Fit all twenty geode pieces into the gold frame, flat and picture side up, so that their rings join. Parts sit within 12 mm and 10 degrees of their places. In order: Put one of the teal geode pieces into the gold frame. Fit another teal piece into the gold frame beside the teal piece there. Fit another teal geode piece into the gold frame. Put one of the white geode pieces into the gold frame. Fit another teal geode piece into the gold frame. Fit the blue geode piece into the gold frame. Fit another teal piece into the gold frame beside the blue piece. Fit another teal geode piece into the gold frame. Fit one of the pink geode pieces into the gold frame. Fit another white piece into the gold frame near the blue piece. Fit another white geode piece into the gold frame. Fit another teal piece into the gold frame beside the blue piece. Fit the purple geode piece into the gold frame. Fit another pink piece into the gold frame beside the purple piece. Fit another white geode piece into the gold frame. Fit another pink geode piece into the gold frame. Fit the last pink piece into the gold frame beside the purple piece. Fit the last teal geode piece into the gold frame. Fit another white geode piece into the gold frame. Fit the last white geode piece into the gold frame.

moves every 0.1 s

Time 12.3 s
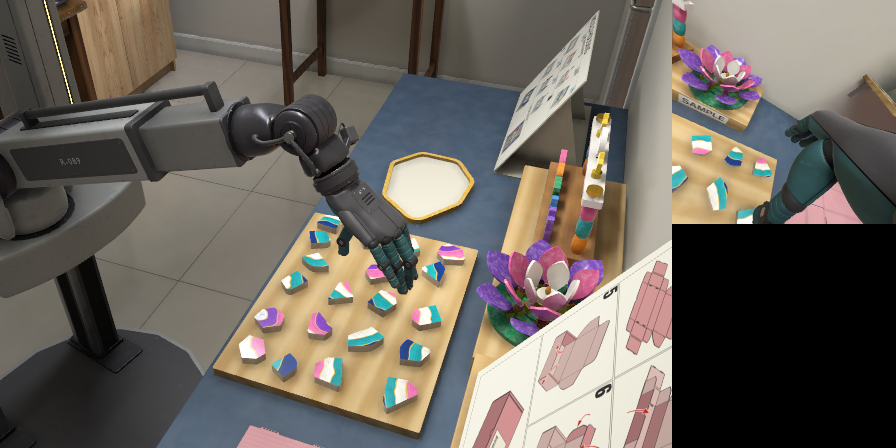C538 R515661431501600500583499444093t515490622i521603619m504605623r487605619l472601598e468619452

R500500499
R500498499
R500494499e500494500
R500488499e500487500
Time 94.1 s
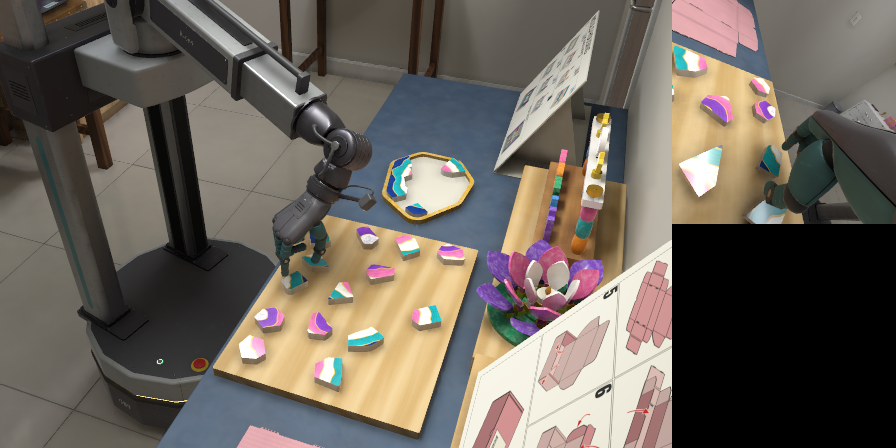C538 R483703476500600500415500447028t515515622i515580623m506536587r491531578l482532570e487648511

R494505493
hold
hold
hold
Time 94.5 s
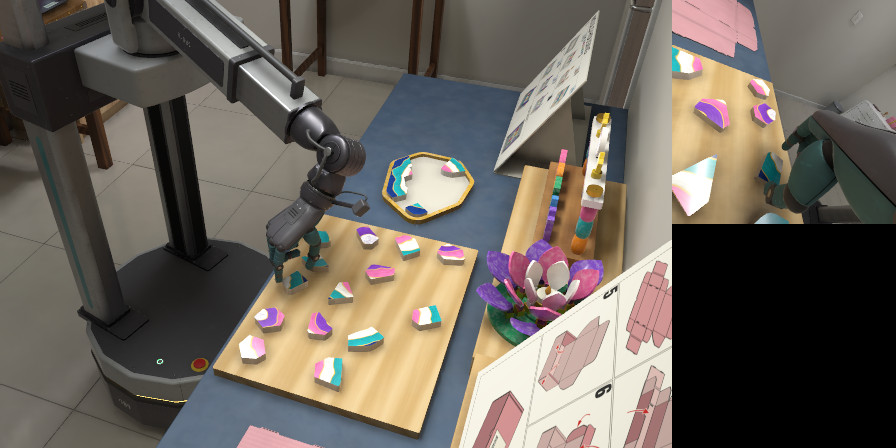C538 R481704474501600500415500447028t515515622i515580623m506536587r491531578l482532570e486649510

hold
hold
R501501500
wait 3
R500503500
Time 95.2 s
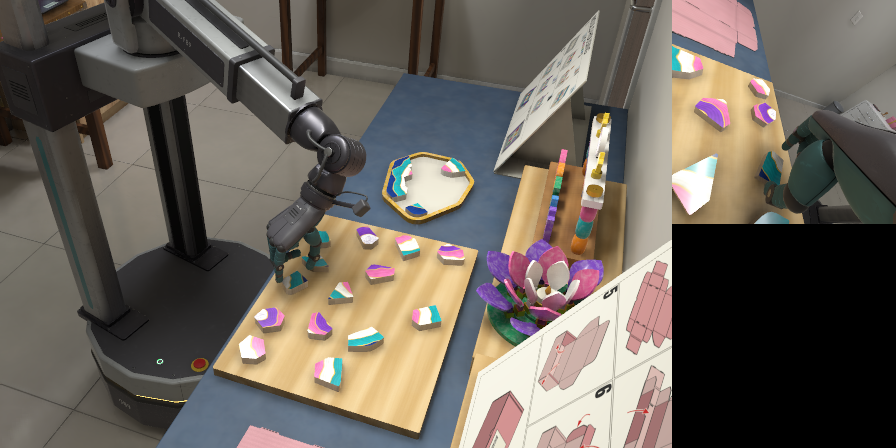C538 R481704475500600500415500447028t515515622i515580623m506536587r491531578l482532570e486649510

R500507500
R500510500
R500510499
R500508499
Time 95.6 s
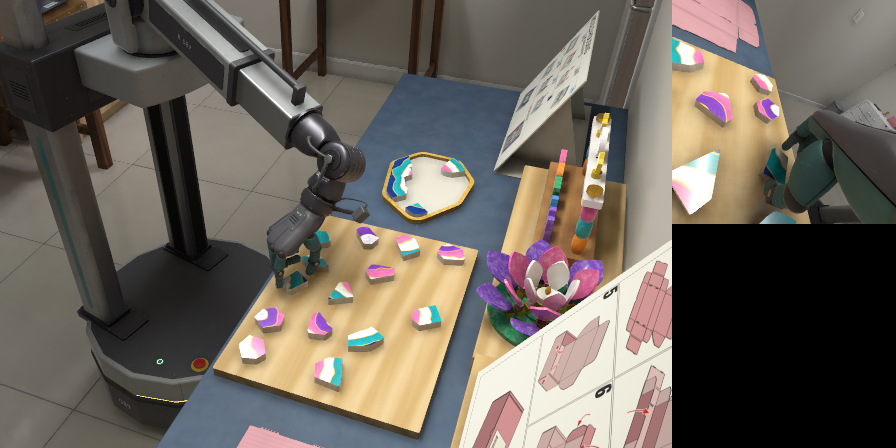C538 R481708475500600500415500447028t515515622i515580623m506536587r491531578l482532570e486652510

R500506499
hold
hold
R501501500t501501500i500498500
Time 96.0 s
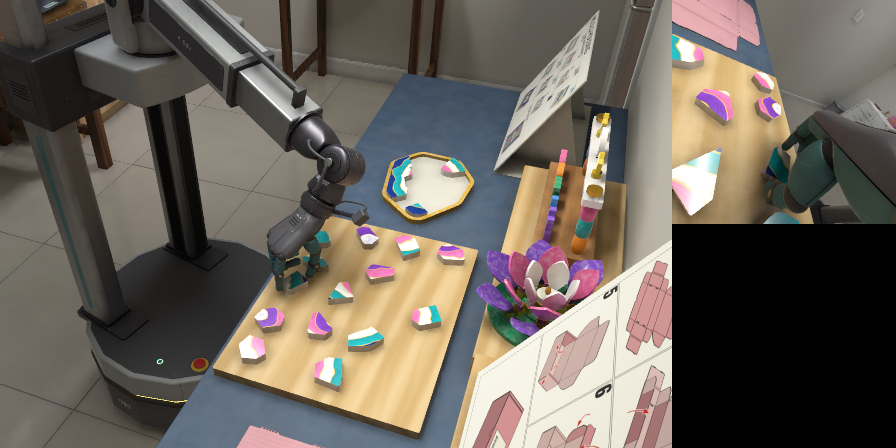C538 R481709475500600500415500447027t515515622i515579623m506536587r491531578l482532570e486653510

Rt501504500i500494500
Rt500508500i500491500
Rt500510500i500491500
Rt500504500i500499500
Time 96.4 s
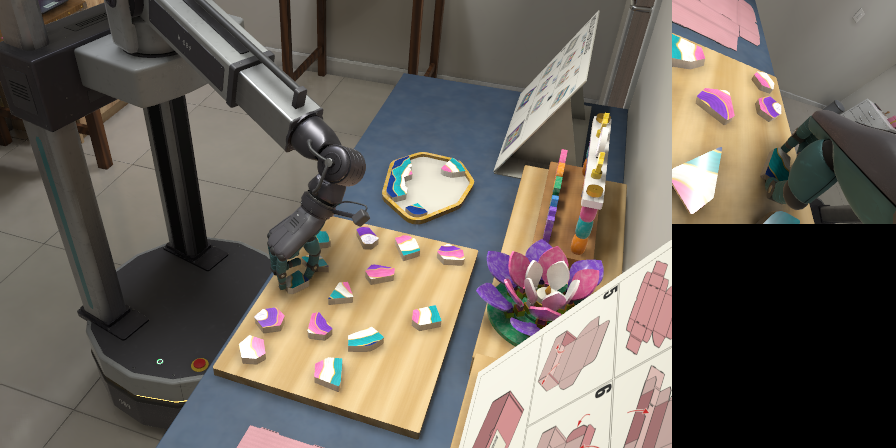C538 R481709475500600500415500447020t515520622i515574623m506536587r491531578l482532570e486653510

Rt500500499i500496499m500500499r500500499
Rt501505498i501490499m500498496r500499496l501500497
Rt501510497i502485498l502499496
Rt501512497i501488498m500498496r500499496
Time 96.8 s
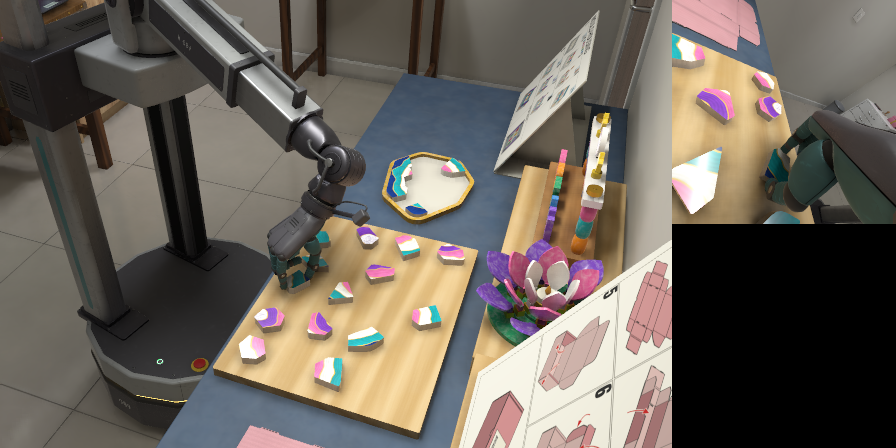C538 R481710475500600500415500447019t515519622i516571623m506535583r491530575l483531567e486653510

Rt501515497i501487498m500498496r500499496l502499496
Rm500498496r500499496l501499496
Rm500499496r500499496l501499496
Ri502486498m500499496r500499496l501499496
Rm500499496r500499496
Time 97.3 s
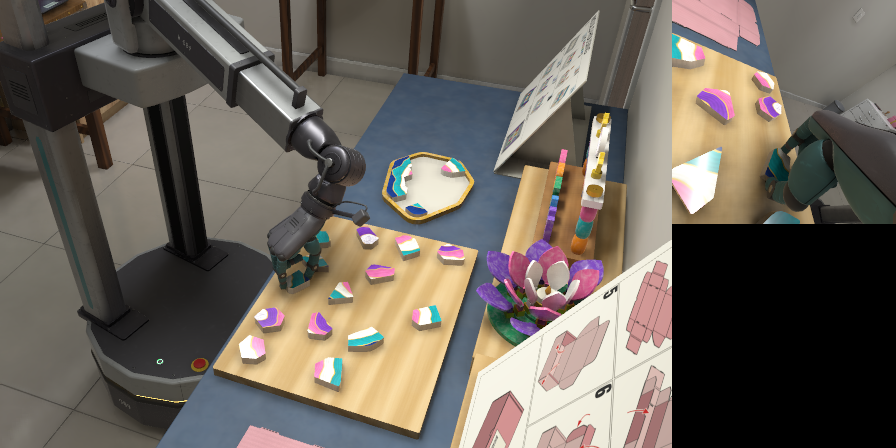C538 R481709475500600500415500447017t515520622i515572623m507533578r491529571l484530561e486653510

Rm500499496r500499496l500500498
Rm500499496r500499496
hold
Rm500500497r500500497l500501499
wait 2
